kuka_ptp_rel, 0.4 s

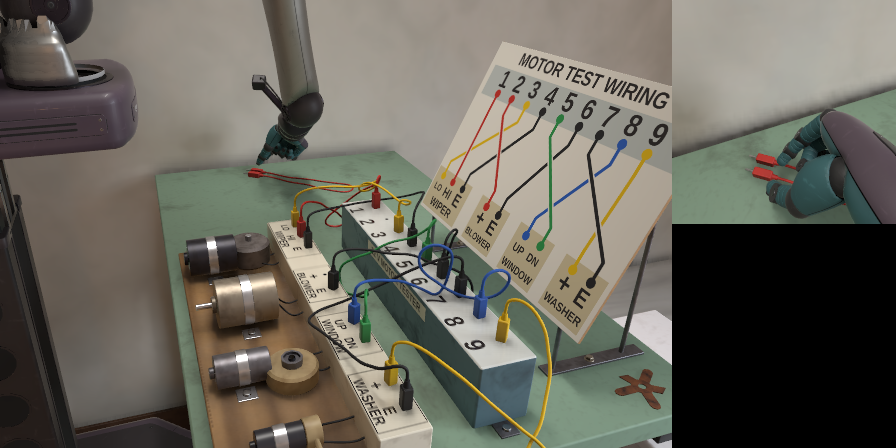R joints -10 68 10 98 -92 -41 71, 416 305 56, -49 39 -78, 63 78 0, 8, tips 15 30 124, 15 64 125, 7 43 74, -10 40 66, -21 39 59. Torso joints 799. Base. Camera 148 -930 489, 30 85 -43, 94 -33 0

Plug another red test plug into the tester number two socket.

PTP_REL {A1 -0.08, A2 0.51, A3 -0.11, A4 -0.38, A5 0.12, A6 -0.08, A7 -0.20}
GRIP(8.4)
